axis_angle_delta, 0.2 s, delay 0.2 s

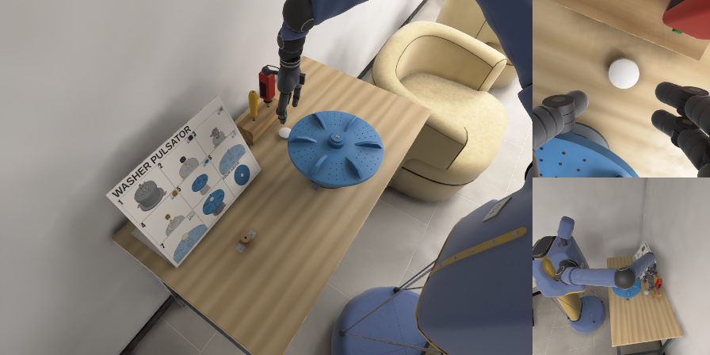R 781 -202 135, -1 1 -100, 31 -95 -1, 64, tips 0 -44 177, 15 42 178, -15 43 178. Base. Camera 334 503 940, 34 -45 -82, -80 -60 0

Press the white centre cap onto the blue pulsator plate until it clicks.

position: 0.2 0.0 -5.6; rotation: 0.06 -1.00 0.08 0.7; thumb: 0.0 0.0 0.0; index: 0.0 0.0 0.0; middle: 0.0 -0.1 0.1
base: 0.0 0.0 0.0
